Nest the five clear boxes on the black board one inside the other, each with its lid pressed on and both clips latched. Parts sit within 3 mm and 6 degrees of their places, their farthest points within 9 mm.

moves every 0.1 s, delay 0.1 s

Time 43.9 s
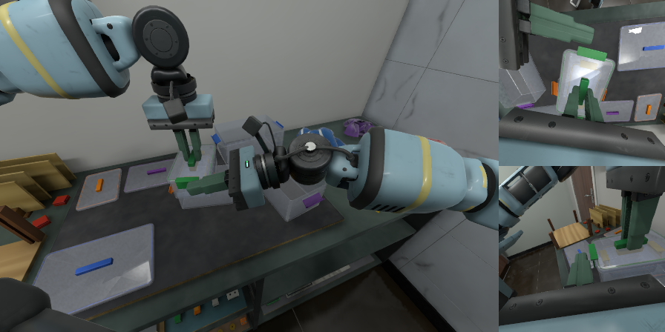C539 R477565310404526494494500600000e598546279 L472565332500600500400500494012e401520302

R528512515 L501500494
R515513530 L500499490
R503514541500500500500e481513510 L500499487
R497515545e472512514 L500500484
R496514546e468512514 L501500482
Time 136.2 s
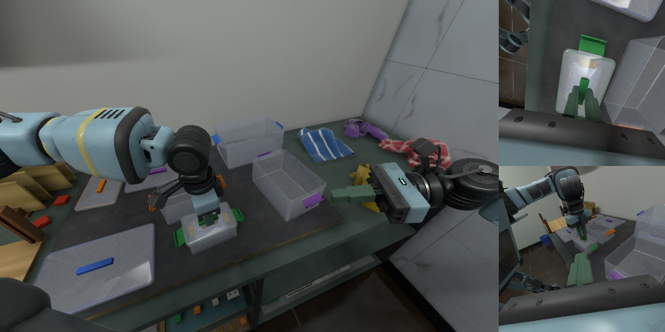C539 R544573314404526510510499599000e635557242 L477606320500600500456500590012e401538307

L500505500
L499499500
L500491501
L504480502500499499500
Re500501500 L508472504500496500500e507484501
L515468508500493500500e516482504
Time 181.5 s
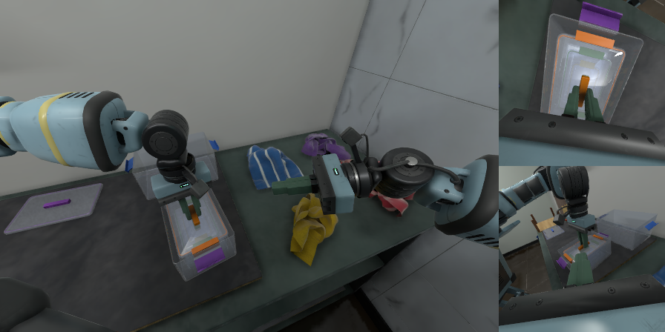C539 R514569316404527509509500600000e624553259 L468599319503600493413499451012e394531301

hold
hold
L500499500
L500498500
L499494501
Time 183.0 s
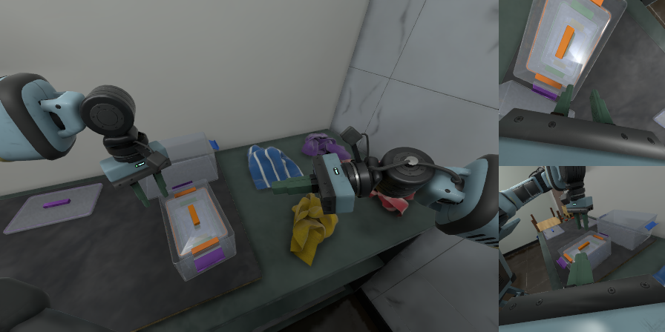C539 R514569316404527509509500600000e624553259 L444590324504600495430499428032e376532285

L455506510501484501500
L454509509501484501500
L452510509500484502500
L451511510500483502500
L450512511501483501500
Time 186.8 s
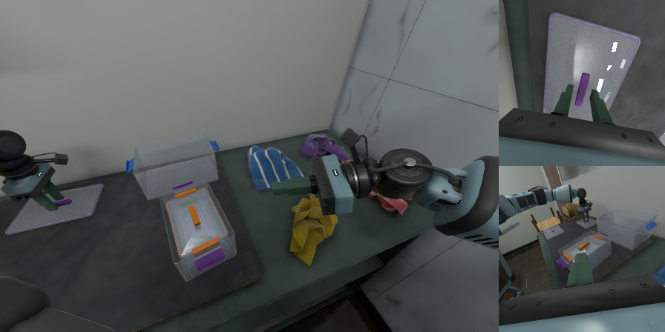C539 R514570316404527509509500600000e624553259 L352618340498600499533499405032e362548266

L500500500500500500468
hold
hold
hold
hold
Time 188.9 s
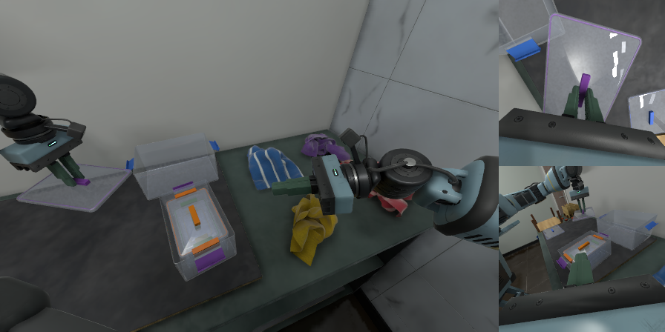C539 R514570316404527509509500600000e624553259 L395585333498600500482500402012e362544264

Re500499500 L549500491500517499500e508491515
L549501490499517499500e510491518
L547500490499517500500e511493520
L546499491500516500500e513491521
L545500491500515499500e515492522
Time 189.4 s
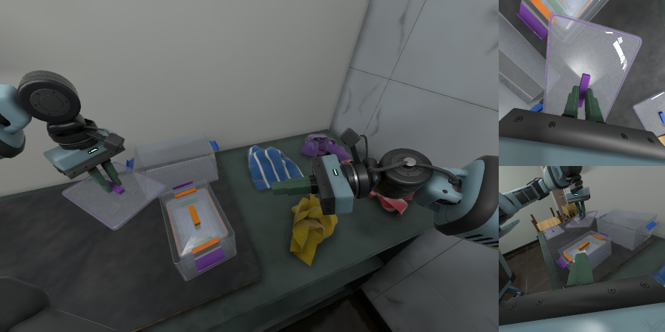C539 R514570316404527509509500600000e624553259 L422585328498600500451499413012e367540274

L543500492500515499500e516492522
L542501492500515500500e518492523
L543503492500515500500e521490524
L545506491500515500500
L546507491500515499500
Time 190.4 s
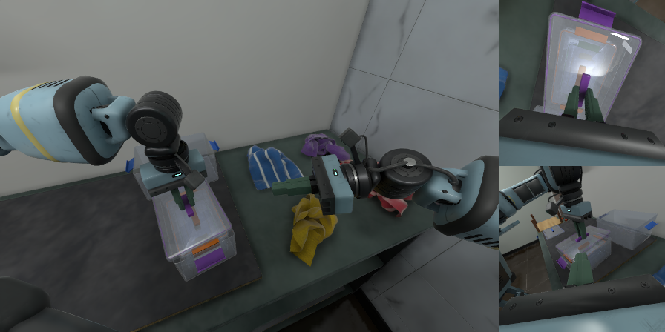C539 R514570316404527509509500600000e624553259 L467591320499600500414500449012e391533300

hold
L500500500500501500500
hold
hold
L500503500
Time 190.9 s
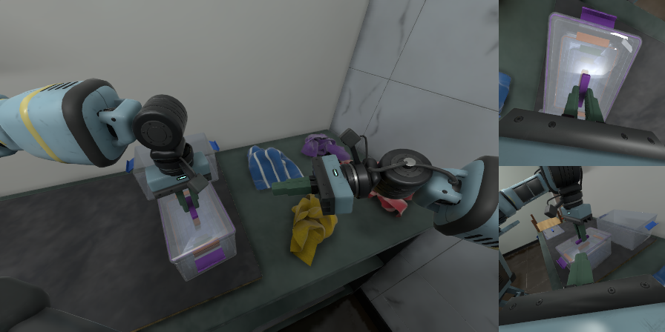C539 R514570316404527509509500600000e624553259 L468592319500600500413500451012e393533301

L500506500500500501500
L500508500
L500508501
L500510500
L500510500
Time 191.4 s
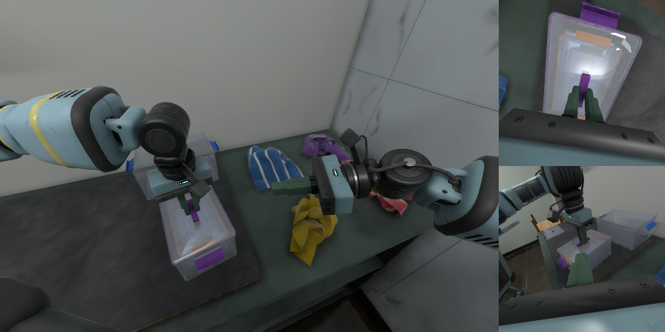C539 R514570316404527509509500600000e624553259 L468596320499600500413499451012e393535301

L500509500
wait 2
L499508500
R500500502 L499505500
R498500505 L500500500
R496501509500499500500 L500493500
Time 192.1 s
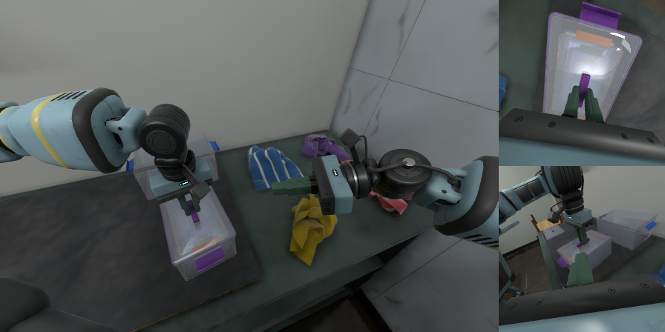C539 R514570316404527509509500600000e624553259 L468596320499600501413499451012e393535302

R493501516500497500500 L500481500500501500500
R490502523500497500500 L501471499500503500500
R487503530500496500500 L502467498500505500500e503484498
R485504536500495500500 L503465498500508500500e503484498
R484503539500495500500 L505466498500512499500e503485498
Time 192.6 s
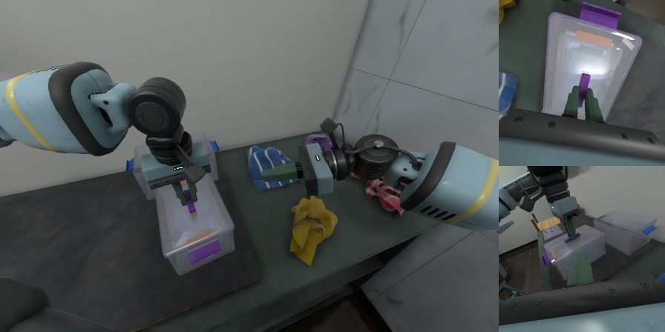C539 R509571329404527503503500600000e615556267 L469583319499600500410499457012e394531301

R483504539500496500500 L505468496500514499500e506486499
R481504535501496500500 L505469495501515500500e506488500
R480505529500497500500 L506472496501515500500e506488500
R481505521500498500500 L506476497500513500500
R485505514500499500500 L504481497500511500500
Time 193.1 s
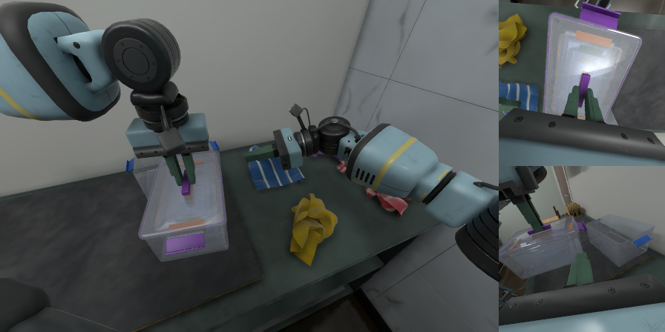C539 R499573347404527495495500600000e591558281 L472567317500600501402500482012e397523300

R488504508 L503486498500508500500
R492502503 L502490498500505500500
R496501501
hold
R500500500
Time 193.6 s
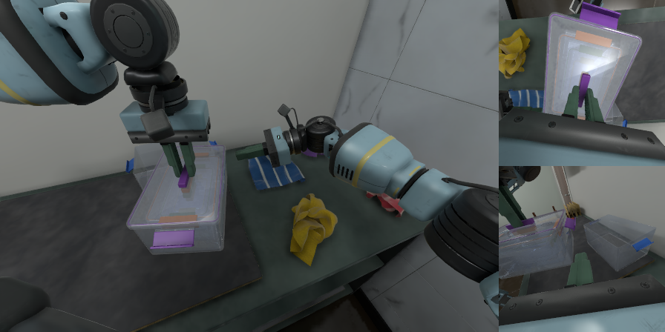C539 R494575350404527494494500600000e581558284 L473562316500600501400500493012e399521301

hold
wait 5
R488500498
R474500497 L500499500499500500500
R465500496500499500500
R463500496 L500499500499500500500
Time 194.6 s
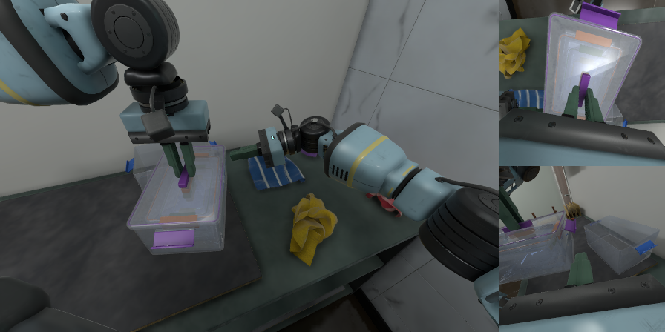C539 R488575349404527494494500600000e578559285 L473562316500600500400500493012e398521301

R465500496 L500499500499500500500
R472499497 L500499499499500500500
R484491501 L500499499499500500500
R495483504 L500499500499500500500
R500480505 L501498500499500500500
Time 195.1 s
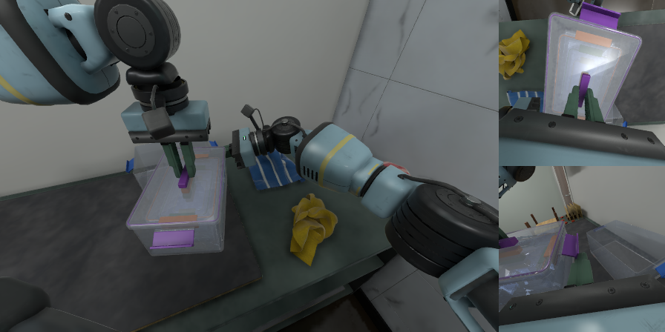C539 R472573348404527494493500600000e567558286 L473562316500600498400500493012e399521301

R500480504 L501499500
R500483500 L500499499499500500500
R500486492
R502489485 L500499500499500500500
R502492481e526492497 L500499500498500500500
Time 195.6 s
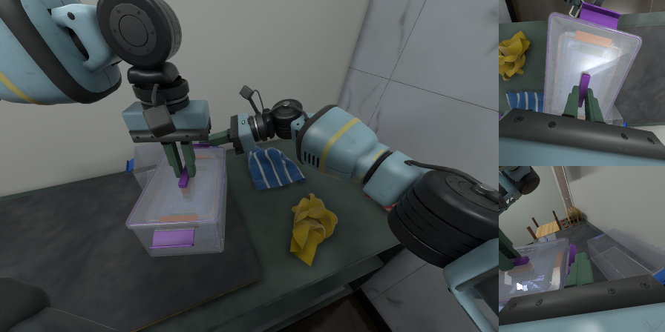C539 R472563348404527494493500600000e567552287 L473562316500600497400500493012e399521301

R501493479e523493497 L500499501498499500500
R499493478 L499500504498498500500
R497495481
R496497485
R495497486
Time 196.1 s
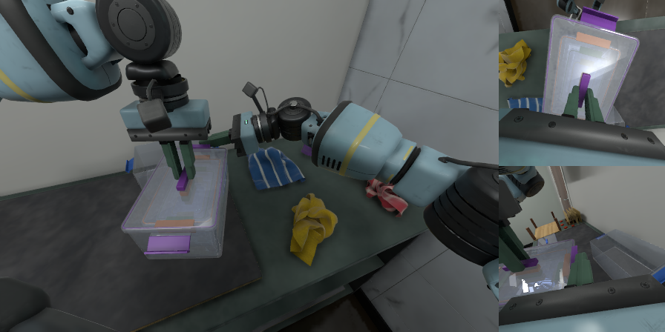C539 R474561343404527498498499600000e577550286 L473561314501600491400500496012e399522301

hold
hold
R495499490
R495500494
R496501500
R498502506
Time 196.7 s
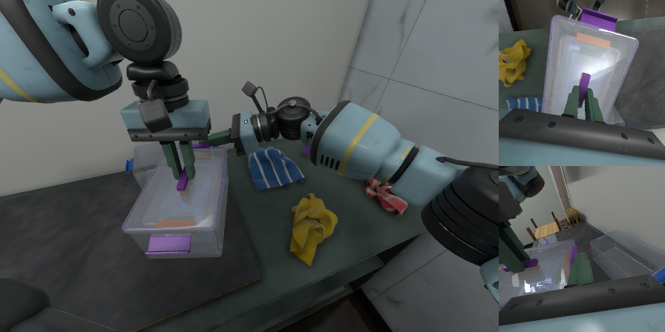C539 R474561344404527497497499600000e576550286 L473561314501600491400500495012e399522301

R505503512
R515505517500499500500
R529506516
R540507512
R542507503 L500499501
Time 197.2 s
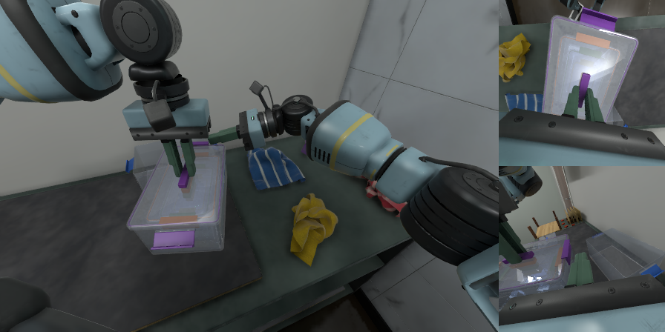C539 R480562350404527494494500600000e571551287 L473562316500600493400500492012e399522301

R536508491 L500499503
R521508476 L499499507499500500500
R508508464e543504486 L499499512
R503508456 L499499518
R503509452 L499499523
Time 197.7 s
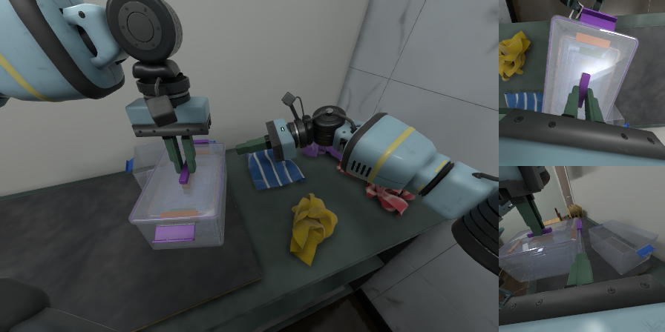C539 R495567343404527494494500600000e591555282 L472562320500600492400500493012e400522302

R503511449 L499499527e507498503
R502510448 L499499528
R502509448 L499498525
R502510449e525498482 L499499520
R493507460 L499499514
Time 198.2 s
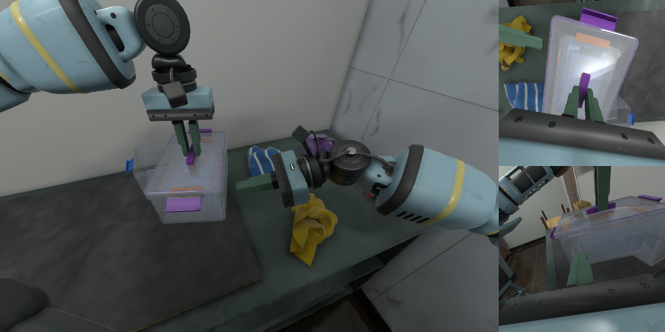C539 R497573315404527495494500600000e610557271 L472562334500600492400500493012e404523304

R480504475 L499499507
R467501490
R459500501 L500499501
R461499505
R469499504
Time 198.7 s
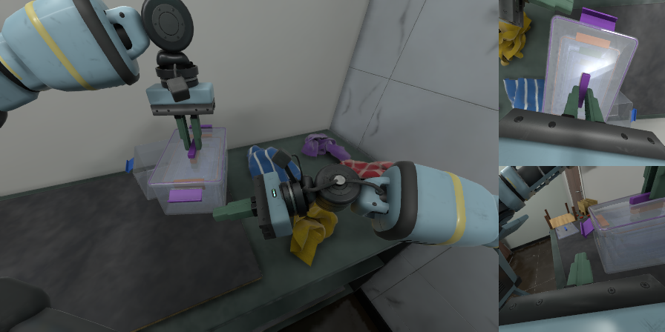C539 R484575304404527494494500600000e606555274 L471562338500600493400500493012e405523305

R482493502
R493485498
R500480496 L500499499501500500500
R501479495 L500499499502500500500
R500483498 L500499500
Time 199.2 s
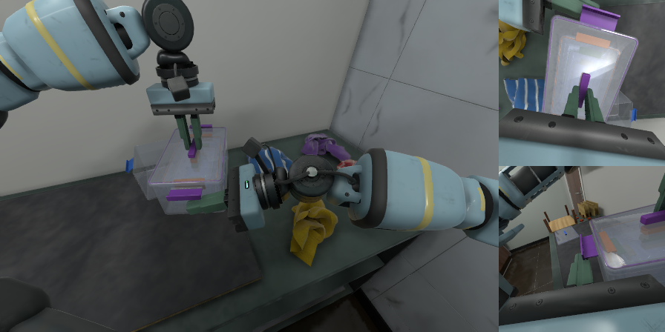C539 R475569304404527494494500600000e599550278 L471562338500600493400500493012e405523305

R500485505 L500499500501500500500
R500488513 L500499500501500500500
R499491519 L500498500502500500500
R499493520
R499492522
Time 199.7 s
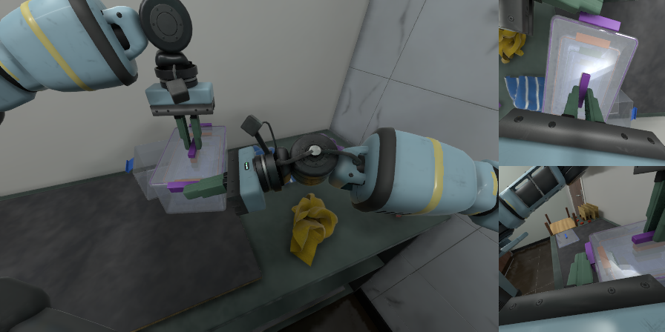C539 R475562307404527492492500600000e598546279 L471562338500600496400500492012e404523304

R500492521 L503502494500501500500
L504503491499501500500
hold
hold
hold
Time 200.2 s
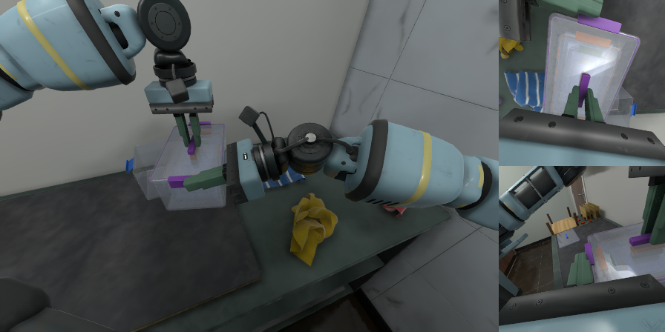C539 R474561310404528490490501599000e596547280 L470561340500600500400500492012e404523304

R501496512
R501497510
R501498506e504495498
R502499502
R503501497
R506502492
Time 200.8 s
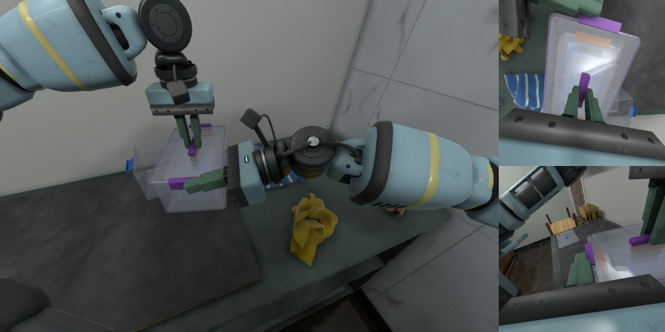C539 R475561308404527492492500600000e597545279 L471562339500600498400499492012e404523304

R514503489
R524504489 L499498500500501500500
R536504493 L497498503500503500500
R545503498 L495498507500506500500
R549502504500502500500 L492499511500509500500
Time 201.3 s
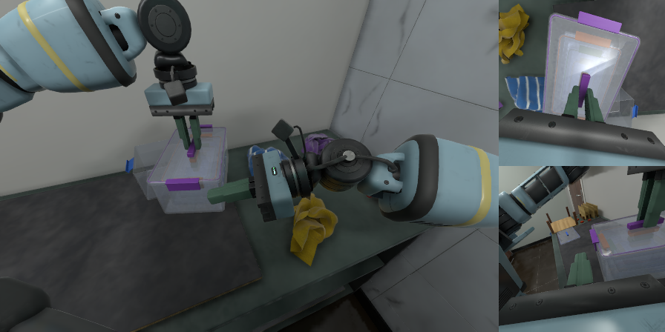C539 R488563304404527494494500600000e608547273 L471562339500600497400500496012e404523304

R549501509500505500500e532503472 L488499515500512500500
R549500514500508500500e528500472 L485499518500515500500
R548500518500510500500e527500471 L484499520500517500500
R549501520500512500500 L484499520500518500500
R549500519500513500500 L484499520500518501500
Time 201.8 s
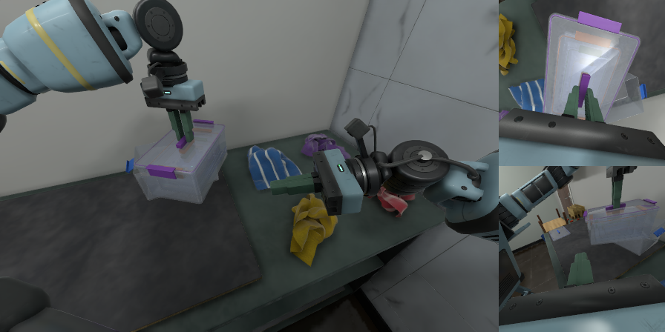C539 R515563311404527508508500600000e625549258 L463563348499600497403500523012e403525304

R550499516500513500500 L484498520501517500500
R550500514500513500500 L484499520501517500500
R551500512500513500500 L483499521500518500500e503498501
R552500509500513500500 L484499521500518500500
R552500506500513500500e514496466 L484498520501517500500
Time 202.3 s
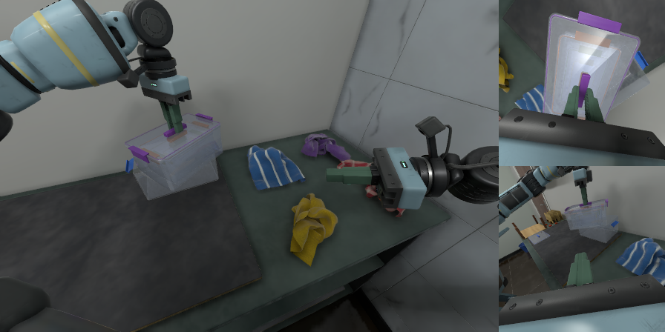C539 R544563320409526532533500595000e637550240 L454563359498600497416500555012e404526305

R551500504500512500500 L484499520501517501500
R547499502500511500500 L484499520500518501500
R541501500500510500500 L484500520500518500500
R530500500500508500500 L484499520501517500500
R518500500500505500500 L485499519501516500500
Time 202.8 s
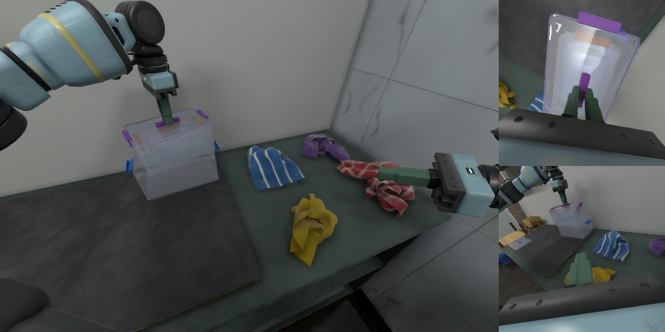C539 R569563321418526550552500585000e643550223 L444563371497600499439499579012e407527307

R508500500 L488499516500514500500
L491500513500511500500
L494500508501507500500
L496500504501504500500
hold
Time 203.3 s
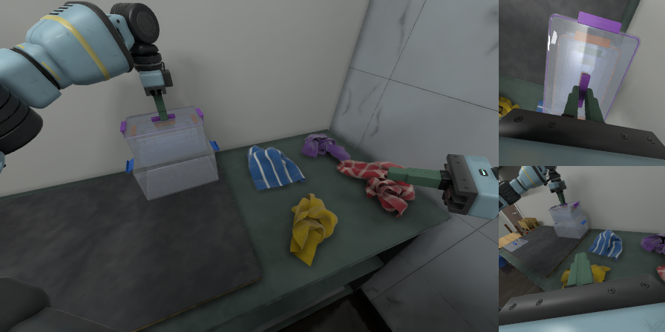C539 R573563321419526553554500584000e644550220 L439564378497600500457499590012e411527309

L500499500
hold
hold
L500501500
L500504500
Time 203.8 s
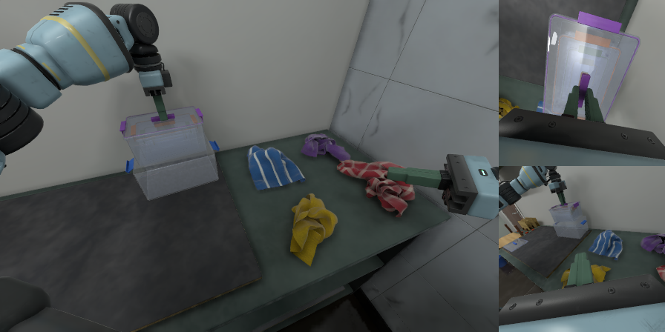C539 R572563321419526553554500584000e644550220 L438564378497600500458499591012e411528309

L500511500
L501518500
L501525500
L500528500e494512500
L499531499e492511499
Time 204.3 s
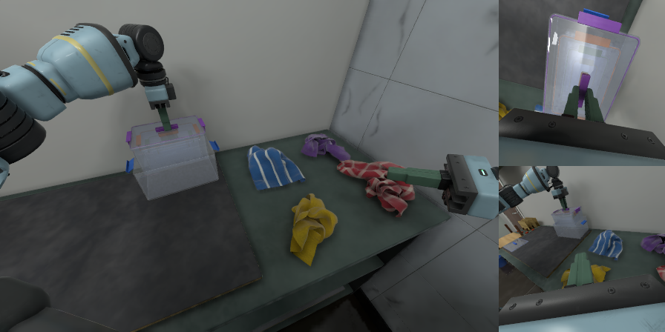C539 R572563321419526553554500584000e644550220 L439574378497600500458499591012e409532309

L500532499e494512500
L500530500e495513499
L500527500e497511500
L501521499
L500515499
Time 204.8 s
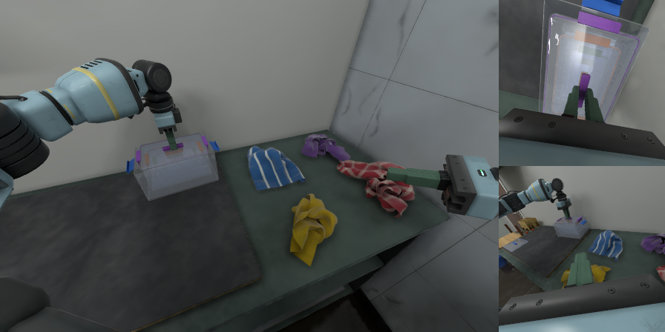C539 R572564321419526553554500584000e644550220 L439591378497600500458499591012e406539309

L500508500
L500502500
L500501500
L500501499
L500501499
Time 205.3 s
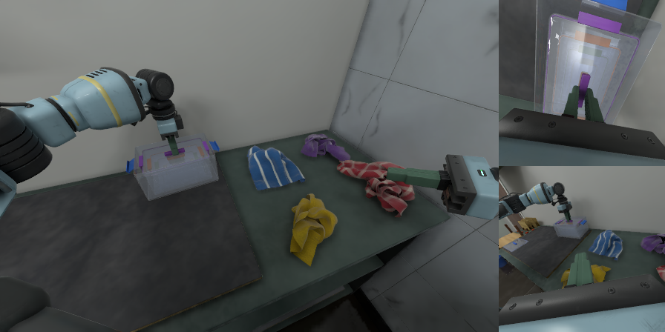C539 R572564321419526553554500584000e644550220 L439596378497600500458499591012e405542309

hold
hold
L500501500500500500520
hold
hold
L500500500
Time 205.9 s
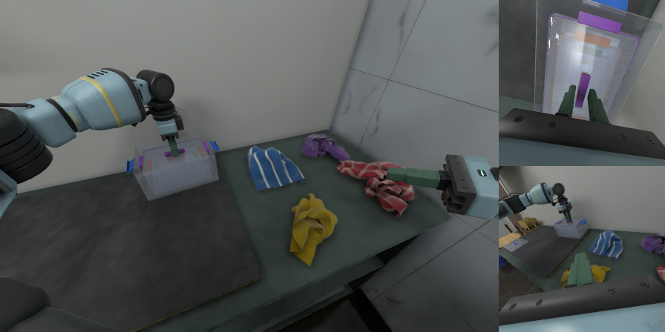C539 R572564322419526553554500584000e644550220 L439596378497600500458499591031e406542309

hold
L500499500
L500495500
L500490500
L500486500
L500483500
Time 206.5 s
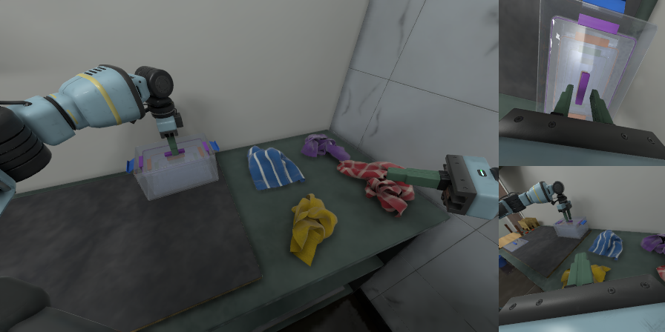C539 R572564322419526553554500584000e644550220 L439593378497600500458499591032e406541309

L500484500
L500488500
L500492501
hold
hold
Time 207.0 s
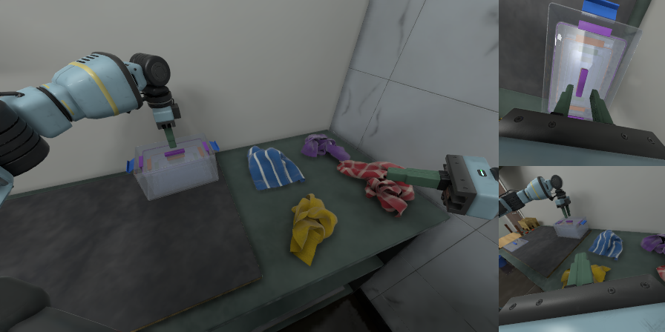C539 R572564322419526553554500584000e644550220 L439586378497600500458499591032e406538309

hold
B500500503
B500500512
B500500526
B500501539
B499501551
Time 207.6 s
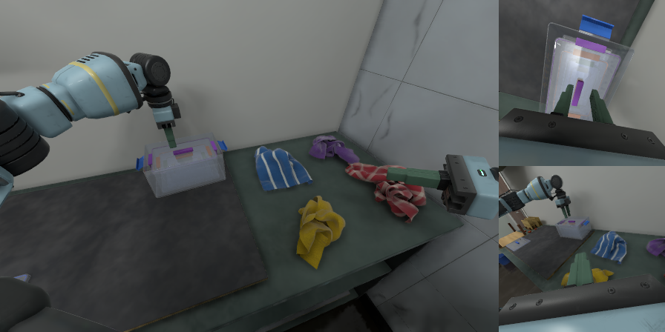C539 R572564322419526553554500584000e644550218 L438586378497600500458499591032e408538310

B499501560
B499500566
B500500571
B500500574
R500500500 L500500500 B500501573
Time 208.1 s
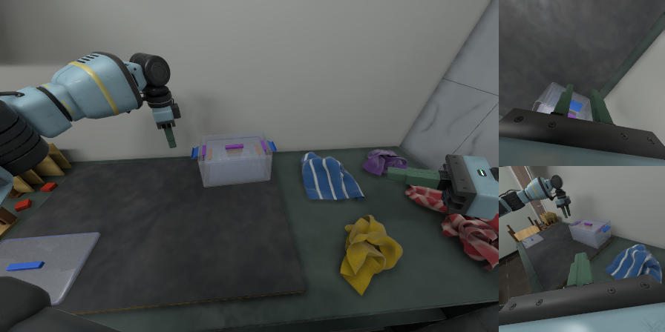C539 R572564322419526552554500584000e644550216 L438586378497600500458499591032e409538312

B499501569
B499501563
B500500555
B500500545
B500500534
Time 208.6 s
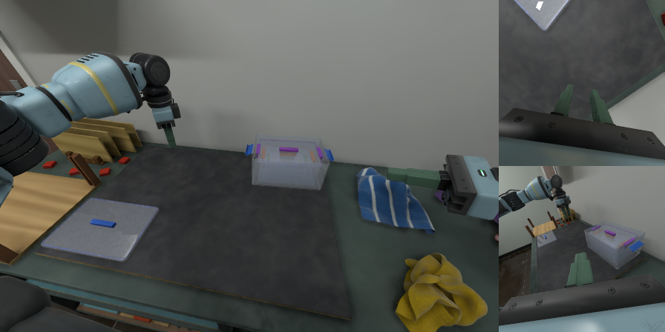C539 R573564321419526553554500584000e644550218 L439586378497600500458499591032e408538311

B500501521
hold
hold
L501500500
hold
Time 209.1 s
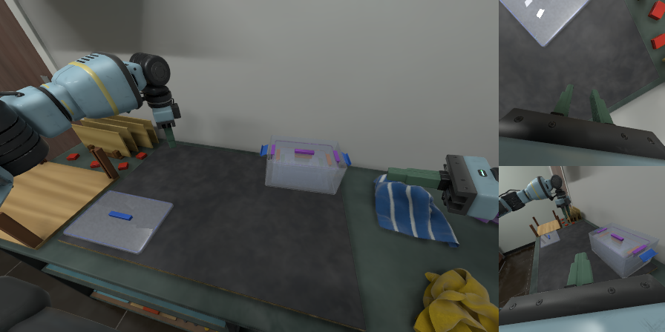C539 R573564321419526553554500584000e644550220 L439586378497600500458499591032e406538309

hold
Re501505500 Le500504500
L499499498500501500500
L497499495500502500500
L492500489500505499500
